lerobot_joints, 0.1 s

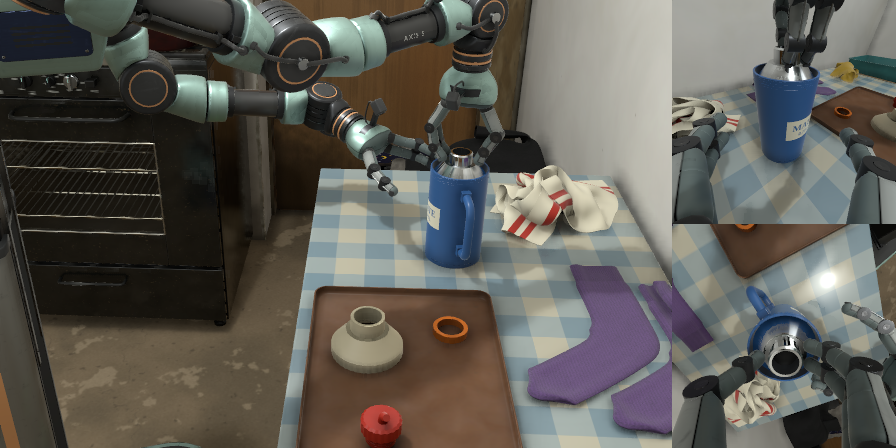R joints 56 -17 40 -8 -97 -127, 651 -65 196, -1 2 -100, -77 64 2, 42, tips 0 -30 145, 12 29 146, -12 30 147. L joints 13 -4 69 70 -55 2, 605 14 126, 51 -81 -29, -84 -54 0, 124, tips 0 72 145, 12 -70 147, -12 -70 147. Torso joints 842. Base. Camera 135 -1144 741, 23 83 -50, 96 -27 0
{"right_j1.pos": 56.0, "right_j2.pos": -16.8, "right_j3.pos": 39.7, "right_j4.pos": -8.2, "right_j5.pos": -96.7, "right_j6.pos": -126.9, "right_grip.pos": 33, "right_thumb_x.pos": 0.0, "right_thumb_y.pos": -29.6, "right_thumb_z.pos": 145.0, "right_index_x.pos": 11.5, "right_index_y.pos": 28.9, "right_index_z.pos": 146.2, "right_middle_x.pos": -11.5, "right_middle_y.pos": 29.5, "right_middle_z.pos": 146.7, "left_j1.pos": 13.4, "left_j2.pos": -4.4, "left_j3.pos": 69.0, "left_j4.pos": 70.4, "left_j5.pos": -55.2, "left_j6.pos": 2.2, "left_grip.pos": 99, "left_thumb_x.pos": 0.0, "left_thumb_y.pos": 71.5, "left_thumb_z.pos": 145.1, "left_index_x.pos": 11.5, "left_index_y.pos": -70.0, "left_index_z.pos": 146.5, "left_middle_x.pos": -11.5, "left_middle_y.pos": -70.0, "left_middle_z.pos": 146.5, "t1.pos": 842.0, "forward.pos": 0.0, "left.pos": 0.0, "turn_left.pos": 0.0}

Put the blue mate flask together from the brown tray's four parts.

{"right_j1.pos": 55.9, "right_j2.pos": -16.9, "right_j3.pos": 40.6, "right_j4.pos": -8.3, "right_j5.pos": -97.5, "right_j6.pos": -127.0, "right_grip.pos": 39, "right_thumb_x.pos": 0.0, "right_thumb_y.pos": -35.6, "right_thumb_z.pos": 145.5, "right_index_x.pos": 11.5, "right_index_y.pos": 34.9, "right_index_z.pos": 146.7, "right_middle_x.pos": -11.5, "right_middle_y.pos": 35.0, "right_middle_z.pos": 146.7, "left_j1.pos": 13.4, "left_j2.pos": -4.4, "left_j3.pos": 69.0, "left_j4.pos": 70.4, "left_j5.pos": -55.2, "left_j6.pos": 2.2, "left_grip.pos": 98, "left_thumb_x.pos": 0.0, "left_thumb_y.pos": 71.4, "left_thumb_z.pos": 145.2, "left_index_x.pos": 11.5, "left_index_y.pos": -70.3, "left_index_z.pos": 146.6, "left_middle_x.pos": -11.5, "left_middle_y.pos": -70.3, "left_middle_z.pos": 146.6, "t1.pos": 842.0, "forward.pos": 0.1, "left.pos": -0.1, "turn_left.pos": 0.0}
